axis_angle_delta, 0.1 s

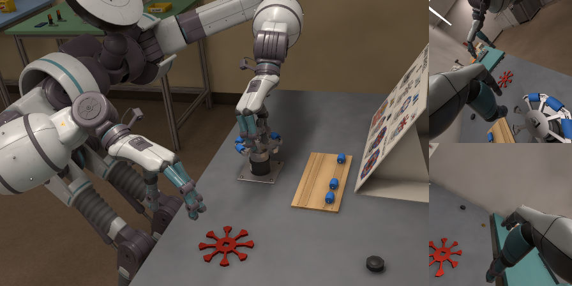R 641 -417 201, 31 -12 -94, 94 -14 32, 119, tips 21 -14 152, 30 130 154, 6 130 155. L 655 -58 151, 20 -13 -97, 7 99 -12, 17, tips 21 -32 153, 23 -84 155, 9 -54 92. Camera 1196 -1034 815, -49 71 -50, 85 50 -13

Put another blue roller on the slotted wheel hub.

right position: 0.0 0.0 0.0; thumb: 0.0 0.0 0.0; middle: 0.0 0.0 0.0
left position: 1.6 -0.1 -0.2; rotation: -0.33 -0.07 0.94 9.5; gripper: 1.7; thumb: 0.0 0.1 0.0; index: -0.1 0.0 0.0; middle: 0.0 0.0 0.0
